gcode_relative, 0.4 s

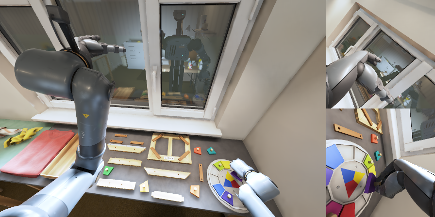R 386 -424 109, 13 -53 -84, 94 33 -7, 6, tips 17 34 123, 24 58 125, 6 55 124, -14 43 56. L 544 183 705, 85 -52 -7, -52 -85 -10, 96, tips 17 13 122, 29 -106 123, 6 -107 125, -18 -107 121. Base. Camera 136 0 770, 78 1 -63, 1 -100 0

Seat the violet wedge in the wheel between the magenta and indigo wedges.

T1 G91 G1 X-43.9 Y13.0 Z-3.5 A2.0 B0.7 C16.5 S0.0
T1 M100 (thumb) 1.0 2.8 -0.9
T1 M100 (index) 0.0 -1.1 -0.3
T1 M100 (middle) 0.0 -1.0 0.0
